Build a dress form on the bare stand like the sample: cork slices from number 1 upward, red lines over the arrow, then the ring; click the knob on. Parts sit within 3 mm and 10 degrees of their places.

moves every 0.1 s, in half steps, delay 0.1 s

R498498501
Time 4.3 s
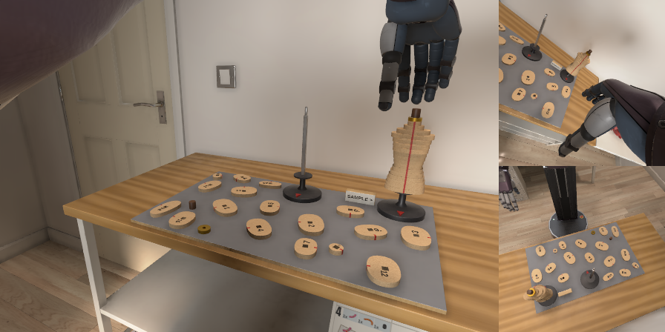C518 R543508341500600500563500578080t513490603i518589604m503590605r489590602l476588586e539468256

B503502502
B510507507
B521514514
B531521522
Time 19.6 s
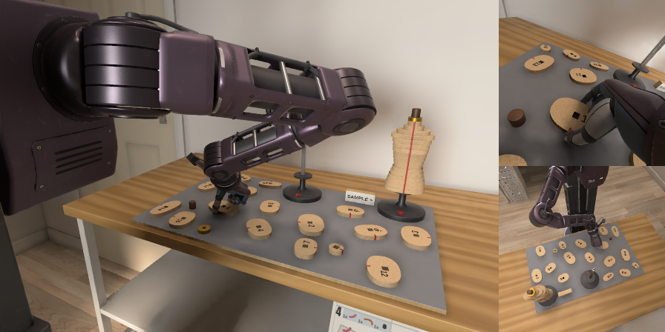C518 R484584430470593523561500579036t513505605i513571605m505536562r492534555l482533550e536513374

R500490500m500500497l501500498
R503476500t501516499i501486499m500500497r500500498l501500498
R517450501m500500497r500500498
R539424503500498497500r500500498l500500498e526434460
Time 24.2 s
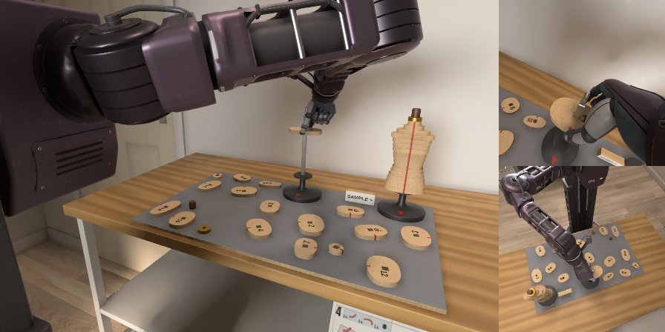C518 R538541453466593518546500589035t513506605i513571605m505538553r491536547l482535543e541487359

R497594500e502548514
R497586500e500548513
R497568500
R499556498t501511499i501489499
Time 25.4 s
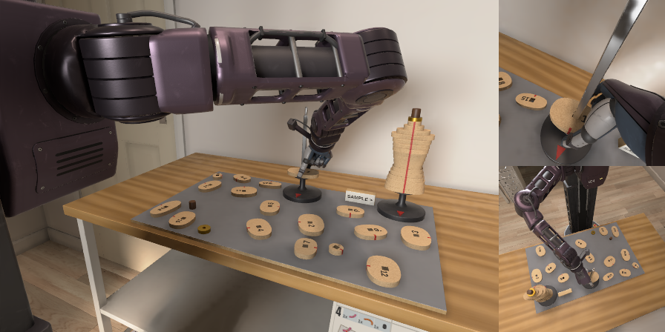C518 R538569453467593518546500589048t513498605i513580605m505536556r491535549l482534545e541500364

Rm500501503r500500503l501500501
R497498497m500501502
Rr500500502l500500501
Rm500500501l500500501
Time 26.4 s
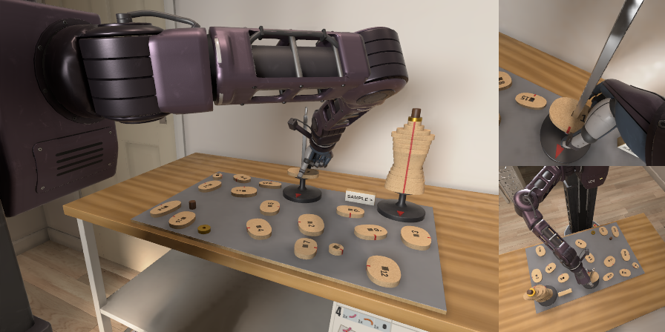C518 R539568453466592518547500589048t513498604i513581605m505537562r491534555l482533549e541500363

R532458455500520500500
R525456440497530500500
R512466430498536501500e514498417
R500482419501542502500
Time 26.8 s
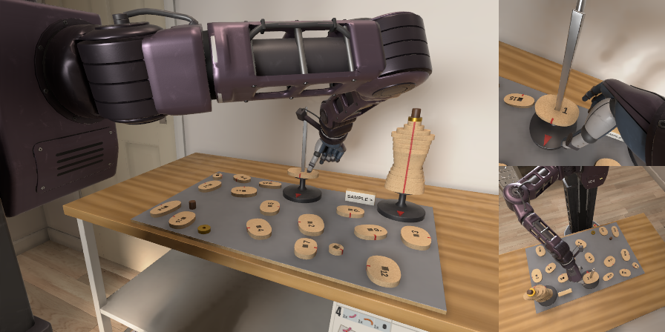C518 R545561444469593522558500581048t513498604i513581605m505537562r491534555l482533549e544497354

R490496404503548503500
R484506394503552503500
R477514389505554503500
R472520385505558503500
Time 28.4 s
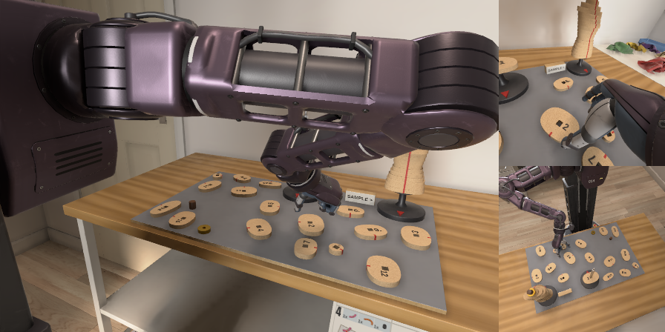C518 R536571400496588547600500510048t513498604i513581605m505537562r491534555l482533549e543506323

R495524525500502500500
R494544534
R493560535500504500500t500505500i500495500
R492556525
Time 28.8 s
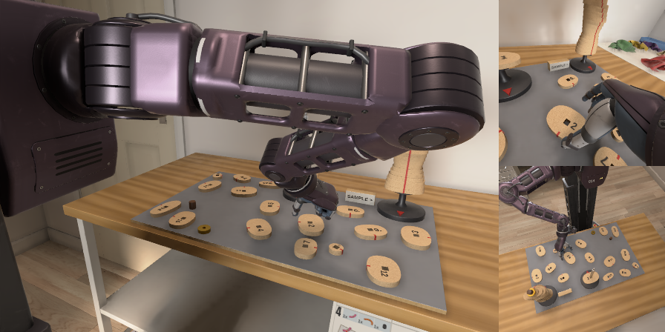C518 R535577404496588547600500509048t513498604i513581605m505537562r491534555l482533549e544508329

R495542512t500505500i500495500
R497520503t500504500i500495500
Rt500504500i500495500
Rt500504500i500495500
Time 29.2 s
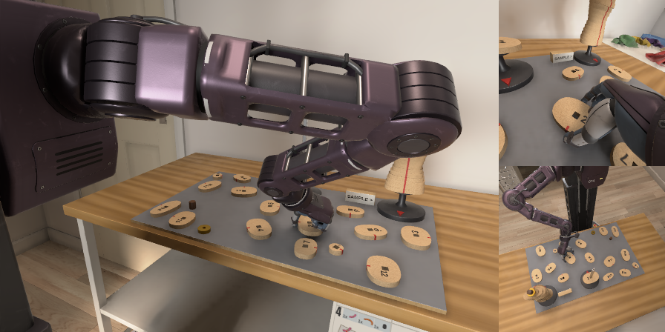C518 R535585407496588547600500508039t513504605i513574605m505537562r491534555l482533549e544512337

Rt500501500i500497500
Rt500507500i500492500m500500499r500500499
Rt501512500i501487500m500500497r500500497l500500498
Rt501514500i501487500
R501500502t501515499i501486499m500500497
Rm500500497r500500498l501500498
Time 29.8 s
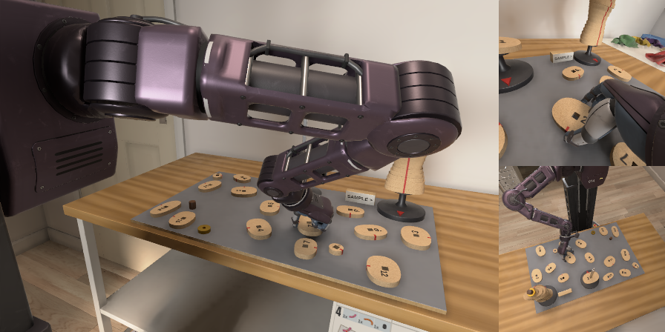C518 R535584407496588547600500508036t513505605i513571606m505537560r491534553l482533548e544512337

Rr500500498
Rm500500497r500500498l501500498
hold
Rm500500498r500500498l500500498
R498490501m500500498r500501498
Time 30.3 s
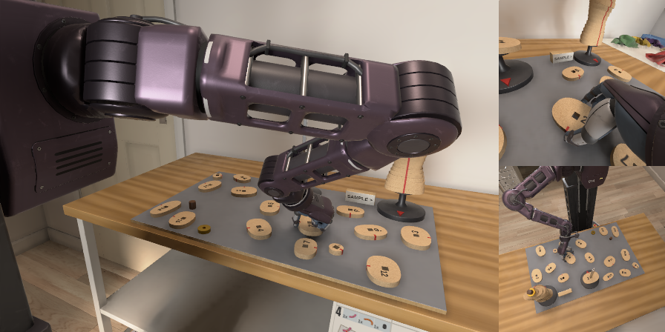C518 R535585407496588547600500508036t513505604i512571605m505537555r492533550l483533545e544512337

R500476503500498500500
R502446512500492500500
R501416523497480500500m500501499r500501499l500501499
R501392536499470498500
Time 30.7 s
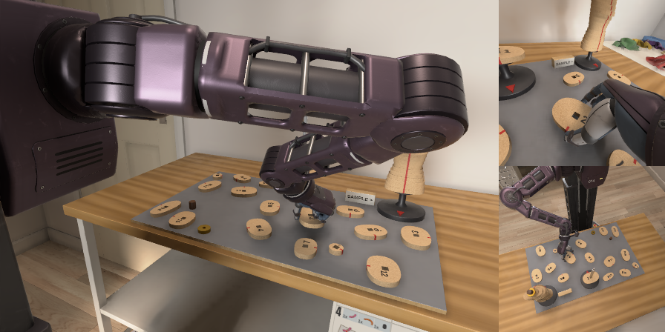C518 R536578408495588547599500511036t513505604i512571605m505537554r492534549l482533544e544510335

R502382546500462500500
R503380553500460500500
R502380556500456500500t500515499r500501499l500501499
R502384556500456500500
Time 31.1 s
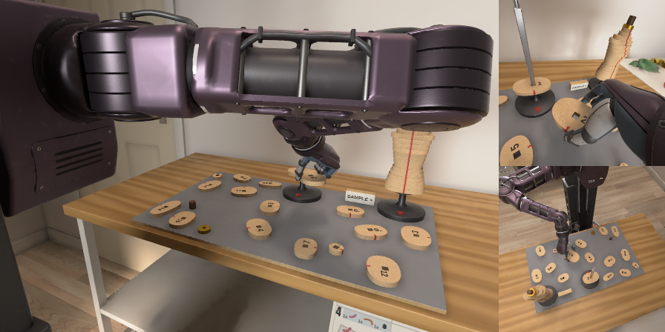C518 R536553418482589543592500538036t513505604i512571605m505538553r492535548l482535543e544502328

R502386556500454500500
R502388558501454502500
R501392560501452502500e501460533
R502398564501452502500e502456546
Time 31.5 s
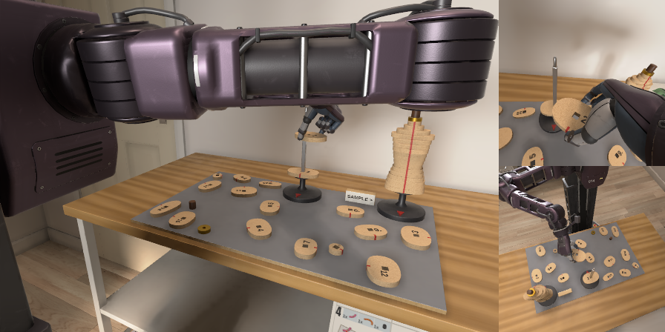C518 R536534427471589537580501561036t512506604i512571605m505538553r492536547l482535542e544499330

R504406570502452499500e499454558
R506428576500452500500
R510450583500450500500
R509476579500454500500
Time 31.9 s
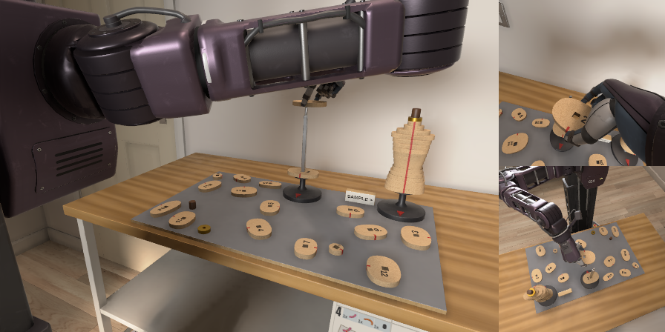C518 R538517443460588524553501585036t512506604i512571605m505538553r492536547l482535542e544489345

R505500569502460499500
R503512550502470499500
R500516531502480499500
R499512517502490499500
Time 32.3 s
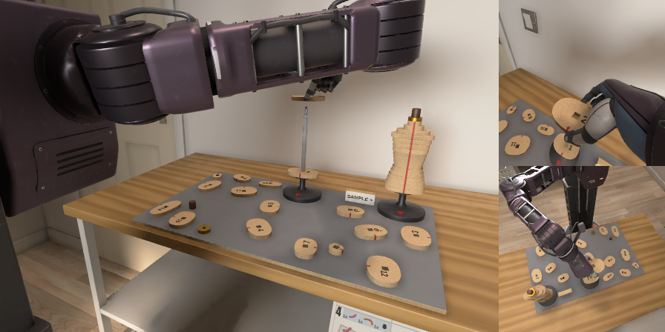C518 R539518453455588515534501594036t512506604i512571605m505538553r492536547l482535542e542489357

R497506505502496499500
R497500500
hold
hold
hold
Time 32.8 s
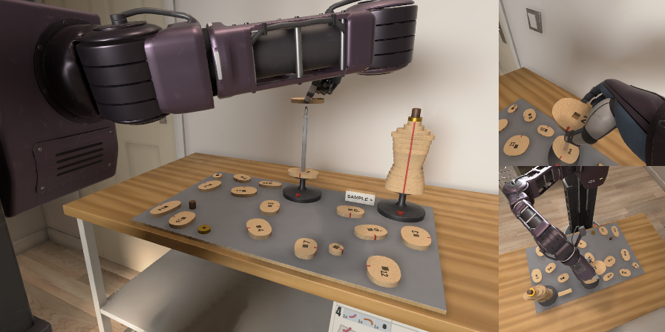C518 R539519454455588514531500595036t512506604i512571605m505538553r492536547l482535542e542490360

hold
R496498498
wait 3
R497506497500502500500
R495514497500504500500
R495526497500504500500
R496532498
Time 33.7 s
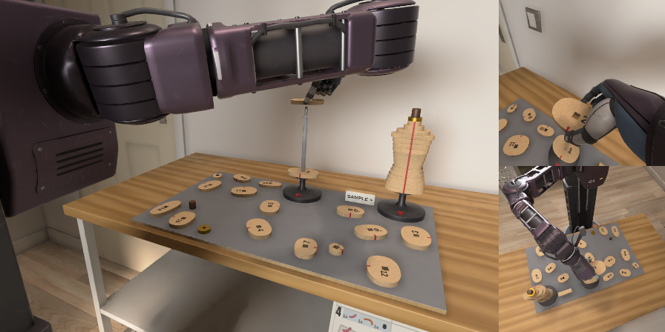C518 R539521454456588515533500594036t512506604i512571605m505538553r492536547l482535542e542491359

R496534498t502515500
R497532500
R497532500
R497538500
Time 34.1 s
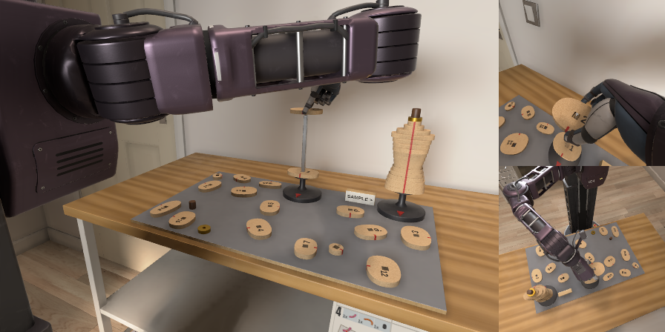C518 R538527454456588515533500594036t513505605i512571605m505538553r492536547l482535542e542493358

R496552498e502514496
R497572500
R497590500
R497606500
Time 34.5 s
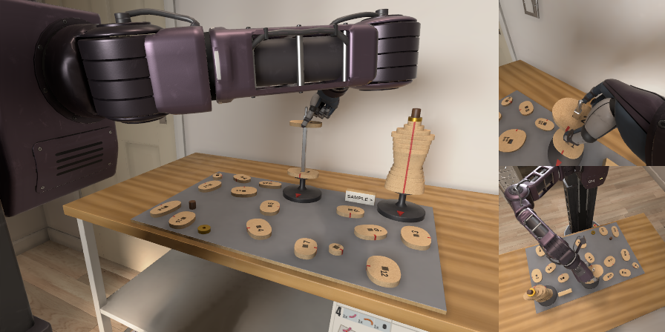C518 R538536454456588515533500594036t513505605i512571605m505538553r492536547l482535542e543496358

R497604500
R497596500
R497580500t499515499
R496564498t500511499i501490499e496524511
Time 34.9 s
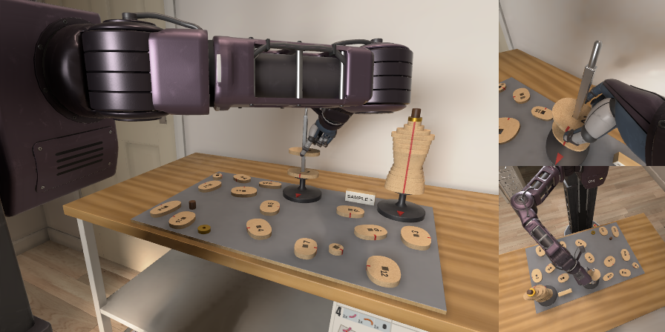C518 R538556454455588515533500594036t513505605i512571605m505538553r492536547l482535542e542505360

R499544498t500504500i500497500
R499528498t501499500i500501500
Rt501497500i500503500
R497502500t501495500i500505500
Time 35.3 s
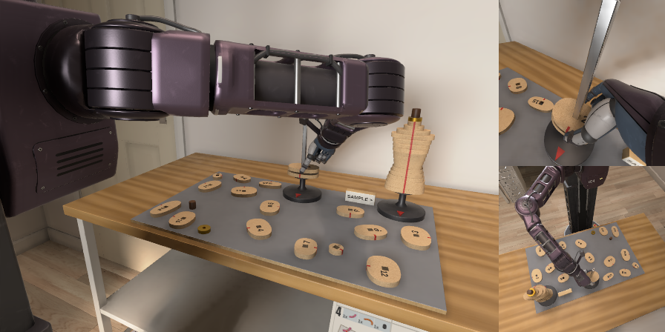C518 R538566454456588515533500594039t513504605i512573605m505538553r492536547l482535542e541509361

Rt500492500i500509500m500499504r500500503l500499503
Rt499495500i500507500m500500505r500499503
Ri500503500m500500505r500500504l501498505
R503494495m500500505r500499504l500499502
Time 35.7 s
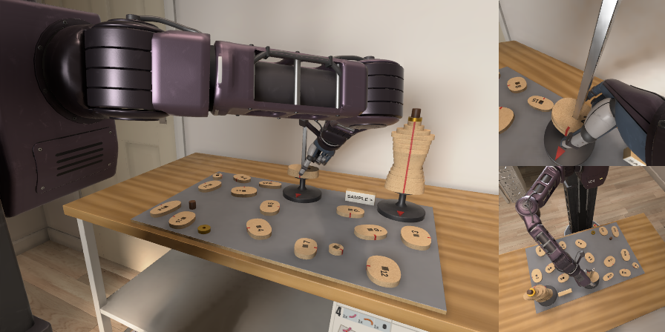C518 R538567454456588515533500594050t513497605i512582605m505537557r492535550l482534545e541509361

R517484489500498497500m500499504r500500503l501498503
R539468475498490491500
R560452460495476481500r500500502
R570450444493460470500m500500501l500500501
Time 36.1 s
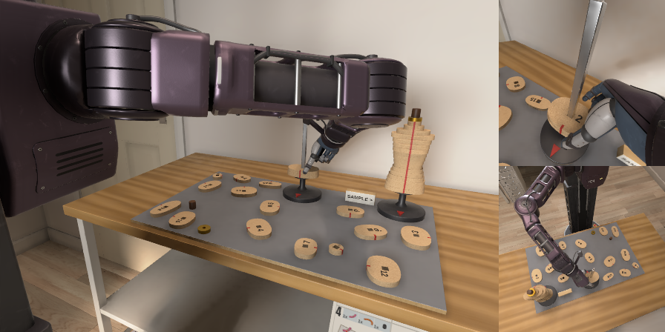C518 R542564452457589514531500595049t512497605i512581605m505537561r492535553l482532548e542509360

R567460431495448460500
R561480420497442456500t500502500i500498500r500499501l500501501
R556496411501440455500t500507501i500493501m500500499r500499500l500501500
R552510407504442458500t500502500i500498500m500501500r500499501l500501501
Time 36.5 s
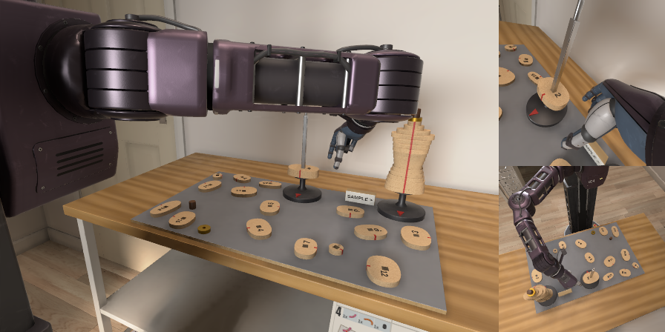C518 R556557439477597501501499600048t512498605i512581605m505536562r492534555l482532549e544506354

R552516404508442460500t500506501i500494501m500500499r500500499l500500499e506500435
R551518408512444461500t500499500i501500500m500500501r499500500l500500501e504498436
R553520414513444463500t501505500i501495500m500500499r500500499l500500499
R552520419516448466500t501510500i501491500m500500497r500500497l500500498
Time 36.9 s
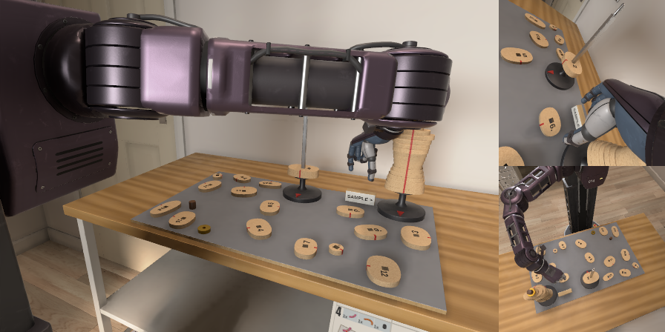C518 R569560419507600504459499591041t512502605i513575606m505537562r492534555l482533550e545506340

R553518424518450469500t500496499i500504499m500500501r500500501l500500501
R553520427522452471500t499493499m500500502l500500501
R552522428524454472500m500500502r500500502
R547524432523458475500
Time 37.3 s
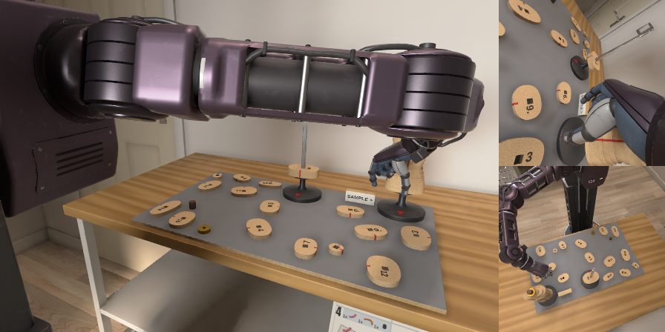C518 R578564407522596519435499576041t513503605i513576606m505537562r492533555l482533550e544508333

R541526440522464479500t500499500
R530528454517472486500
R517528470511482491500
R506522485506492495500
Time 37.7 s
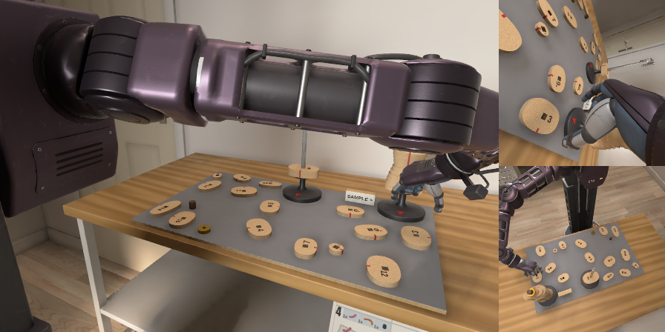C518 R587568396527588539418500558045t512499605i513578605m505537562r492534555l482533550e544510331

R500512494
hold
hold
hold
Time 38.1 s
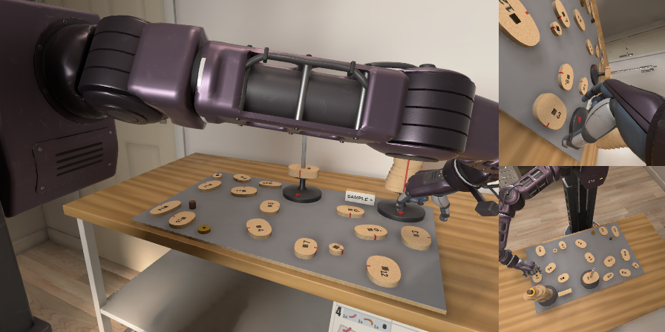C518 R588572394527586542416500555045t512499605i513578605m505537562r492534555l482533550e544512332

hold
hold
R497498503
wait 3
R496512498500498500500
R493528498
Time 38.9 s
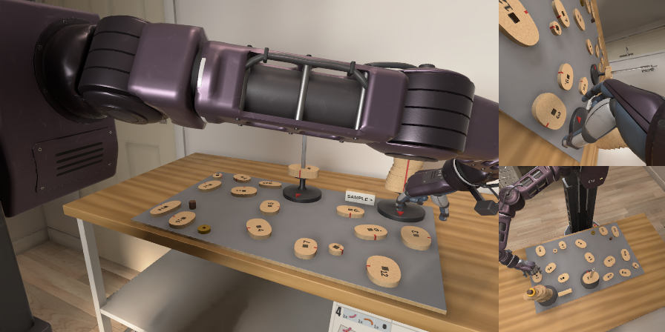C518 R588572394527586542416500555045t512499605i513578605m505537562r492534555l482533550e544512332

R492550496
R492560496t500504500i499494500
R493552498
R494536500t500504500i500494500
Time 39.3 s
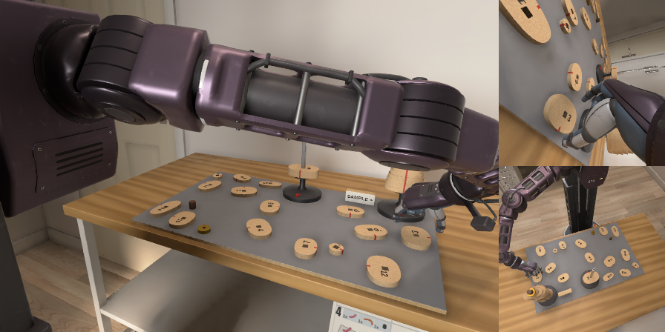C518 R587580394527586542416500554044t512500605i513577605m505537562r492534555l482533550e543516334

R496516498t500504500i500495500
R496506498i500495500
Rt500499500i500499500
Rt501504500i501494500m500500499
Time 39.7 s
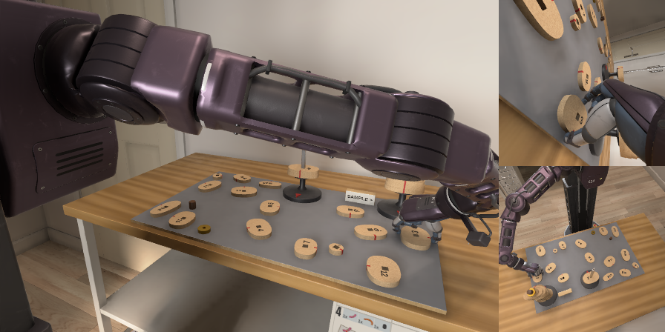C518 R587585393527586542416500554037t512504605i512571605m505537562r492534555l482533550e543519336

Rt501510500i501489499m500500497r500500498l501500498
R497494503500502500500t501514500i501486499
R497482503498508501500m500500497r500500497e499494483
R494472505497524503500t501515499i502486498m500500497l501500498e501482457
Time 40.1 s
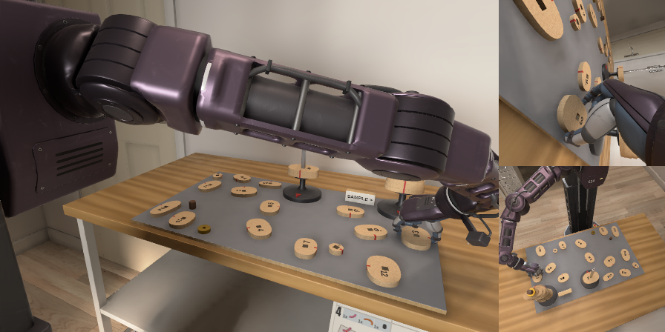C518 R587584393527587542416500555035t512505605i512569605m505537560r492533554l482533548e543519336

R494466508494544502500r500500498
R492466512494558505500m500500497r500500498l500500498
R493470514495564507500r500500498l500500498
R495478512497562505500
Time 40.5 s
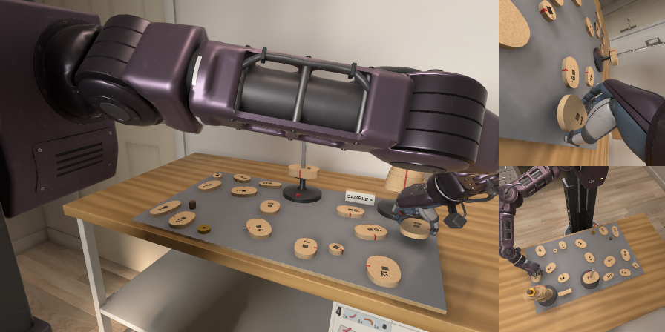C518 R586579395535589529436500577035t513505604i513569605m505537556r492533551l483533546e543513326

R498484510497556505500i500486499m500500498r500500498l500501498
R499488508497550505500
R501492507500544506500
R500494506500540503500m500501498r500501499l500501499
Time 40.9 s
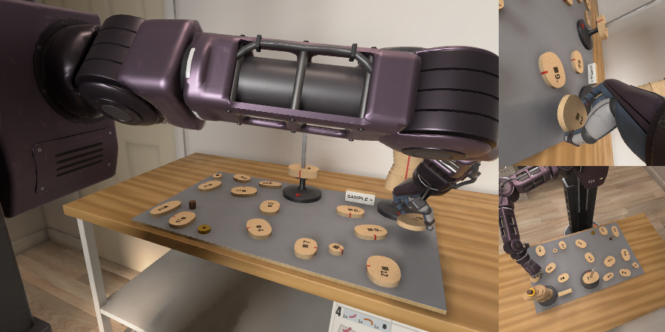C518 R587576396540591513467501594035t513505604i512569605m505537554r492533549l482534544e542508321

R500496503500538503500
R500498503500536503500
R501500502501534502500
R501502502500534500500r499501499
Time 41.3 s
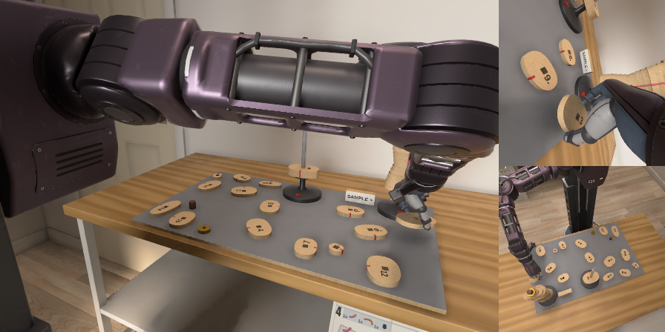C518 R587576396540591502494500600036t513505604i512569605m505538552r492534548l482535543e542507320

R501502502500534500500
R500506503499536498500
R500508500500540497500
R499512498498546494500
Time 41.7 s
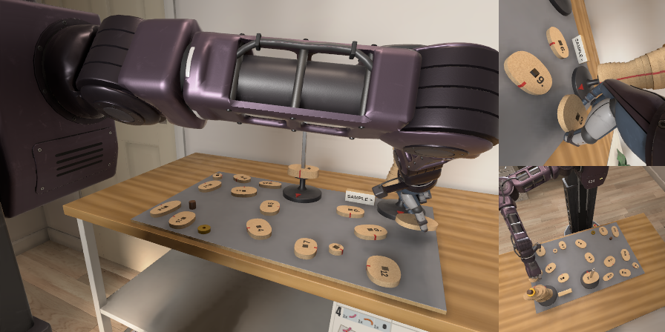C518 R588577396540591494514501599036t513505604i512569605m505538552r491535547l482535543e542508321

R496514498498550491500
R494518500495552488500
R493522498497550487500
R492526499495540488500t500507500i501493500
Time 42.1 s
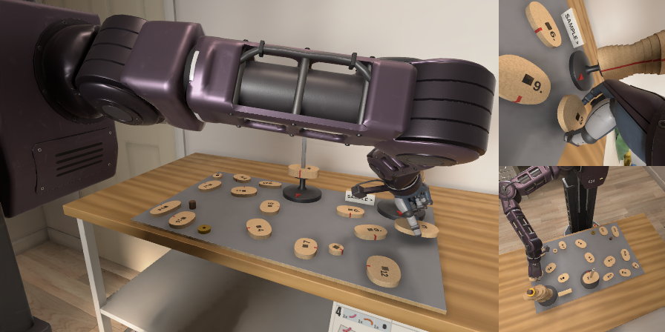C518 R587580395541588477548500587036t513505604i512569605m505538552r491535547l482535543e543512325

R494526500496526493500t499500500i500499500
R496520498t500498500i500502500
R497510500499504498500t500496500i500504500
Rt500492500i500511500m500499502r500500501l500500501
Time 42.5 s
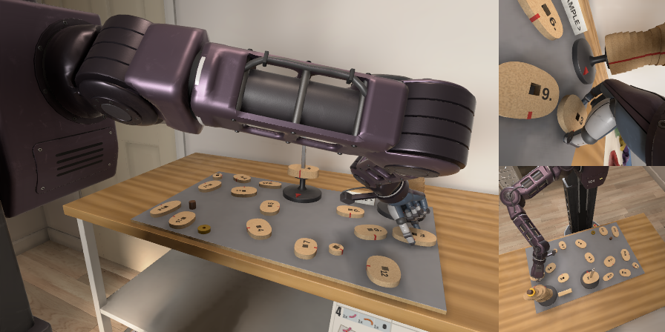C518 R587584395541587471558500581039t513503604i512572605m505538552r491535547l482535543e543515329

Rm500499505l501498502
Rt500498500i500505500r500499505l500498504
R497496500m500500505r500499504l500499503
R500484500501500502500m500500505
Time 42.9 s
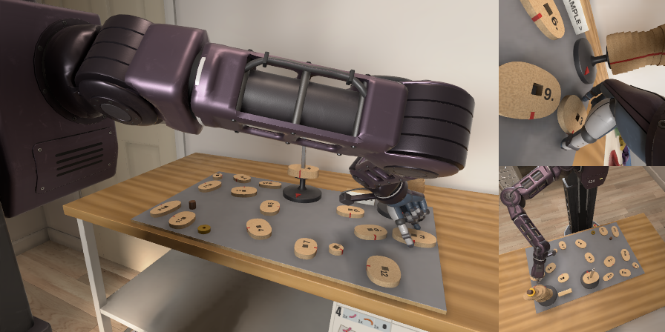C518 R587584395541586471558500581049t512497604i512581606m505537557r491534551l482533546e543516329

R502470499504500505500m500500505r500500502l500500501
R509456498513496518500i501500500l500500501
R515450496520494530500t500502500i501498500r500500503l501500503
R520454493525492539500t500505501i500497501
